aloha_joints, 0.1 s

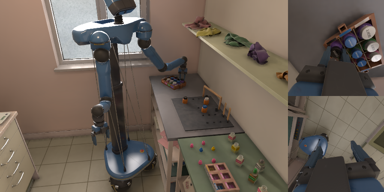R joints 45 1 116 0 -113 -45, 336 -470 992, 5 -5 -100, 0 -100 5, 94. L joints 85 32 64 0 -95 -141, 125 756 945, 0 0 -100, -83 -56 0, 35. Torso joints 800. Base. Camera 1309 -1026 1947, -61 61 -50, 71 70 -2
[1.486, 0.553, 1.115, -0.004, -1.664, -2.468, 0.37, 0.785, 0.025, 2.021, 0.002, -1.976, -0.784, 1.00, 0.800, 0.000, 0.000, 0.000]

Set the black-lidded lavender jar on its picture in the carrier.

[1.486, 0.553, 1.080, -0.004, -1.627, -2.467, 0.00, 0.786, 0.025, 2.020, 0.003, -1.975, -0.785, 1.00, 0.800, 0.000, 0.000, 0.000]
